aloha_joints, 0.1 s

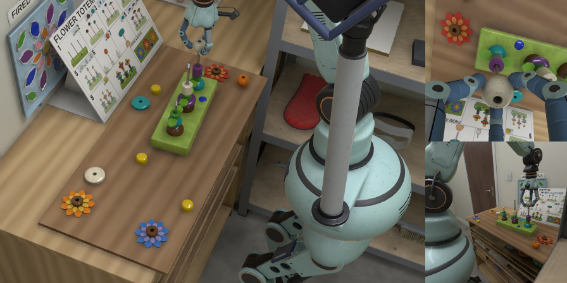R joints 13 16 106 3 51 -100, 436 -104 210, -1 1 -100, 9 100 0, 33, tips 0 -23 147, 22 13 147, -22 13 146. Torso joints 279. Base. Camera -184 1170 1378, 26 -62 -74, -88 -47 8
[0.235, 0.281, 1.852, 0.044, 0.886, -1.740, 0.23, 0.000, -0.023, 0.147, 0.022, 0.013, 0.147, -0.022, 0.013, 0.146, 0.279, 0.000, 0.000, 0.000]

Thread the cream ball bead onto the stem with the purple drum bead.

[0.234, 0.308, 1.870, 0.045, 0.841, -1.741, 0.13, 0.000, -0.013, 0.143, 0.010, 0.005, 0.141, -0.010, 0.006, 0.141, 0.279, 0.000, 0.000, 0.000]
